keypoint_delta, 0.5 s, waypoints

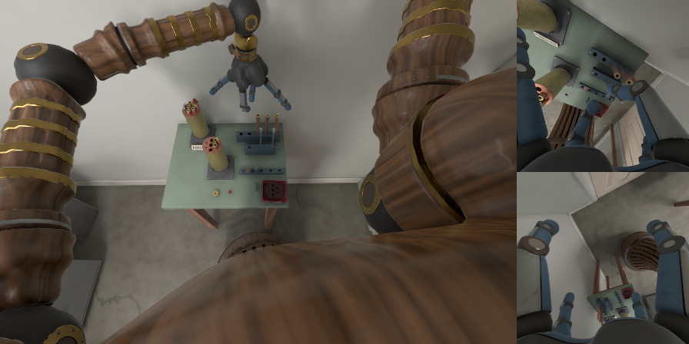R 666 402 283, 0 100 0, -93 0 -37, 195, tips 0 -110 179, 109 0 179, 0 109 179, -109 0 179. L -34 550 547, 0 100 -2, 27 2 96, 27, tips 0 23 179, 146 0 158, 0 -23 179, -145 0 158. Base. Camera 829, 0 91 42, 100 0 0

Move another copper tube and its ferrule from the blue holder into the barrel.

R500500500500500500500499500 L530530525484499511516500498i500500500m500500500r500500500 B500500500
